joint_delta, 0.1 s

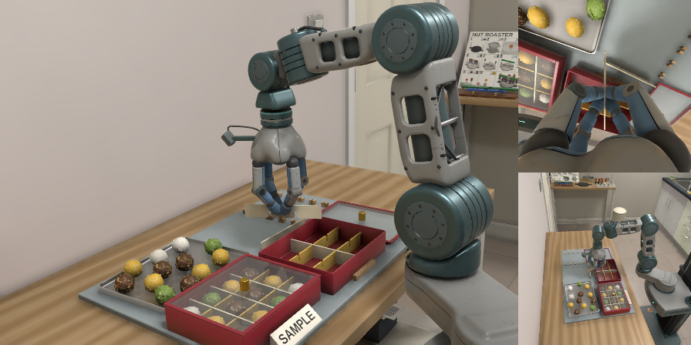R joints 39 -32 5 105 1 71 103, 521 -148 119, -2 0 -100, -37 -93 1, 4, tips 0 -11 157, 12 0 157, 0 12 156, -11 0 157. Torso joints 523. Base. Camera -88 697 520, 59 -75 -30, -80 -60 -5

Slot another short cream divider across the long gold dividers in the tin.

R484498391627500491659496t500511494i483500490m500484491r517500490 B500500500
